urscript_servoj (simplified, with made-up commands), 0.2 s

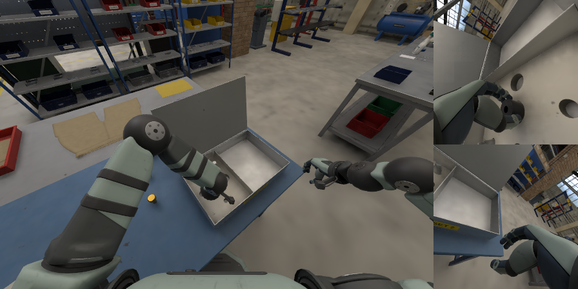R joints 164 91 32 135 75 16 -47, 401 -349 199, 1 0 -100, 100 -1 1, 31, tips 12 17 105, 20 61 105, 6 61 105, -8 34 55. L joints 109 -8 46 112 57 35 11, 442 5 53, 8 14 -99, -97 25 -4, 29, tips 13 -17 104, 20 -57 105, 5 -60 105, -8 -36 47. Torso joints 804. Base. Head 0 49. Camera 133 -3 684, 66 0 -75, 0 -100 0
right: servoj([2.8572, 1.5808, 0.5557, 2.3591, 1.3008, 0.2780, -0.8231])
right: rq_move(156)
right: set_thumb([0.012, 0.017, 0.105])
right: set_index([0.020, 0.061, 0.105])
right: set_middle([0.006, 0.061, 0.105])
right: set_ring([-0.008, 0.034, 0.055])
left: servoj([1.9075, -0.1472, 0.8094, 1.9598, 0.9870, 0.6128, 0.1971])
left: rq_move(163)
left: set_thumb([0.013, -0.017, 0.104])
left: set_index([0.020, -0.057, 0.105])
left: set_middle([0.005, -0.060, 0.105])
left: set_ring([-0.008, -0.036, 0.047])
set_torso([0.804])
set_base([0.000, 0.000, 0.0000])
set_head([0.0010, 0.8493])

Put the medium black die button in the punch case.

right: servoj([2.8591, 1.5865, 0.5579, 2.3599, 1.3057, 0.2781, -0.8257])
left: servoj([1.9092, -0.1488, 0.8125, 1.9607, 0.9899, 0.6106, 0.1993])
left: rq_move(210)
left: set_thumb([0.014, -0.037, 0.099])
left: set_index([0.019, -0.049, 0.102])
left: set_middle([0.005, -0.048, 0.100])
set_base([0.000, 0.000, -0.0003])
